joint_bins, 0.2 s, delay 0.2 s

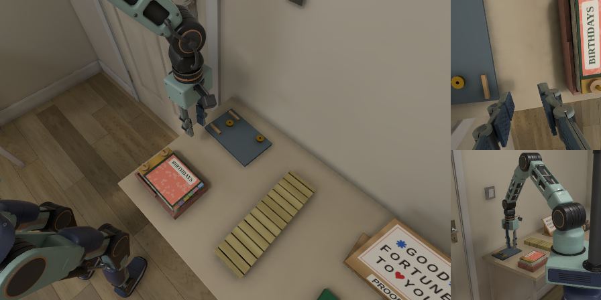R joints 45 49 3 93 -3 39 -112, 425 -362 115, 0 1 -100, -95 32 0, 37. Torso joints 423. Base. Camera 56 -579 676, 49 17 -86, 35 -94 2

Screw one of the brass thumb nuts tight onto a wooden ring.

122 137 121 111 136 137 153 68 128 128 128 128
